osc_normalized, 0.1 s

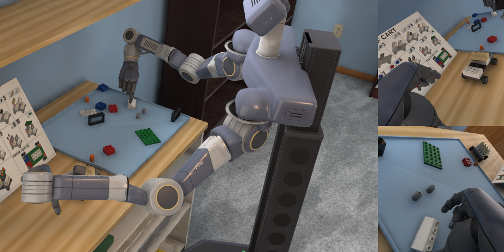R 477 -456 54, 0 2 -100, -6 100 2, 48, tips 15 4 125, 15 90 125, 7 43 74, -10 40 66, -21 39 60. L 583 335 170, -11 -33 -94, -50 83 -24, 96, tips 15 12 123, 21 -106 124, 4 -106 125, -13 -107 122, -28 -104 102. Base. Camera 258 1388 1098, -1 -85 -53, -99 -5 11

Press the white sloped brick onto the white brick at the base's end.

[0.000, -0.003, -0.004, 0.000, 0.002, 0.003, 0.00, 0.000, 0.000, 0.000, 0.000, 0.000, 0.000, 0.000, 0.000, 0.000, 0.000, 0.000, 0.000, 0.000, 0.000, 0.000, 0.000, 0.000, 0.000, 0.000, 0.000, 0.000, -1.00, 0.000, 0.000, 0.000, 0.000, 0.000, 0.000, 0.000, 0.000, 0.000, 0.000, 0.000, 0.000, 0.000, 0.000, 0.000, 0.000, 0.000, 0.000]
